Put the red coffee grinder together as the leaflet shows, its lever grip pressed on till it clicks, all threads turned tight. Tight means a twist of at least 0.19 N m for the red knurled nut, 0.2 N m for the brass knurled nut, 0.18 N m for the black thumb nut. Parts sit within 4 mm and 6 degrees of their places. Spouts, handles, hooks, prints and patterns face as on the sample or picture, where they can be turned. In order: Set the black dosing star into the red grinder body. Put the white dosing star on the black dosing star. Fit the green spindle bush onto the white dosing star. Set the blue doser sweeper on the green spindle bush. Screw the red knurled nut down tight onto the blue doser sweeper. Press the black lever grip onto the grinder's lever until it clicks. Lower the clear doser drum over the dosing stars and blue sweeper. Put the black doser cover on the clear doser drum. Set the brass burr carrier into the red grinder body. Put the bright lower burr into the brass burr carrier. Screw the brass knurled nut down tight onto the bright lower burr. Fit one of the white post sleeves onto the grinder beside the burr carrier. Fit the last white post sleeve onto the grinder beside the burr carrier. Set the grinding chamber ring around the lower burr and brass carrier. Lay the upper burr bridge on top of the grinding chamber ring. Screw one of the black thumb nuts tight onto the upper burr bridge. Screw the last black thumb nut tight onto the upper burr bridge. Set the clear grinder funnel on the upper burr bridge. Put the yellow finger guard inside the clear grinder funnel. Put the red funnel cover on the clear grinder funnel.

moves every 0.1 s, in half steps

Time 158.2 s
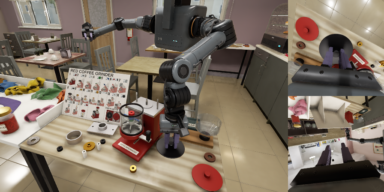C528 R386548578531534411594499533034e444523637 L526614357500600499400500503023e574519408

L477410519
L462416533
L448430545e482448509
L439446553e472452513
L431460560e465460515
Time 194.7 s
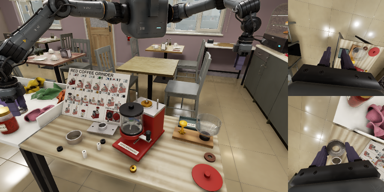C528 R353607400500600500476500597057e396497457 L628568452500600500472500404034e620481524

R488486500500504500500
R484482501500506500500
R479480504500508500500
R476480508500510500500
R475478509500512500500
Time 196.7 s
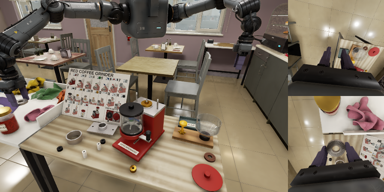C528 R343605416500600500513500599057e382499473 L628568452500600500472500404034e620481524

R508508505500502500500e492510510
R509506504500502500500e492510510
R512508504500502500500e493502507
R513508506500502500500e493496507
R518512505500504500500e493498507
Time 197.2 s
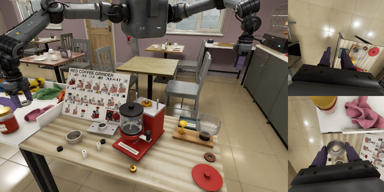C528 R346607418500600500515500599057e380501475 L628568452500600500472500404034e620481524

R520516506e493500507
R528518506500502500500e495498508
R534518505e495498508
R540518503e494500506
R543518501e496504505
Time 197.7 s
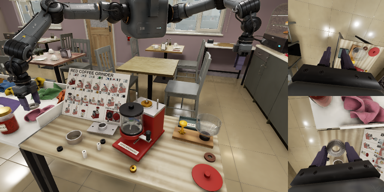C528 R355613419500600500517500599057e379501477 L628568452500600500472500404034e620481524

R548518498e499508503
R554516496500498500500e501506502
R558512494500496500500e502508499
R558512492500494500500e502512496
R558506487499492498500e504512495
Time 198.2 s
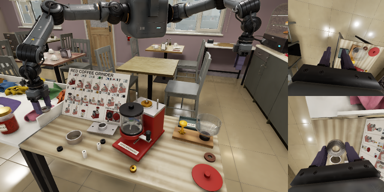C528 R368617418500600500515500599057e379503477 L628568452500600500472500404034e620481524

R558502487499492498500e505512492
R557498485500492500500e506510491
R556494484500492500500e507510489
R555490482500490500500
R552486481500490500500
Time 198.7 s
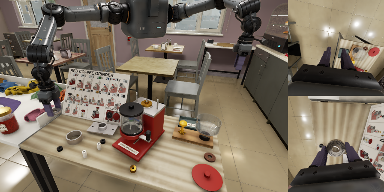C528 R386617413500600500506500600057e380506475 L628568452500600500472500404034e620481524

R549484481500490500500
R545482481500488500500
R543480482500488500500e508504486
R540478482502490499500e509500485
R535474480500490500500e513490483 Le498500501
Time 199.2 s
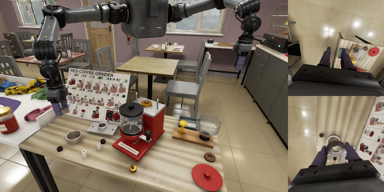C528 R398612408500600500495500600057e383507471 L628568452500600500472500404034e620481524

R530472481500490500500e510490482
R532468480500490500500e509488485
R530468481500490500500e510490486
R524472485500492500500e507492489
R519474486500492500500e508490490 L500500500
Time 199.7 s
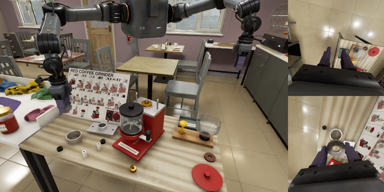C528 R406604404500600500487500599057e386505467 L628568452500600500472500404034e620481524

R518474487500492500500e507492489
R516474488500494500500e505490492
R514476489500494500500e507490493
R510478489500494500500e506490494
R508482490500496500500
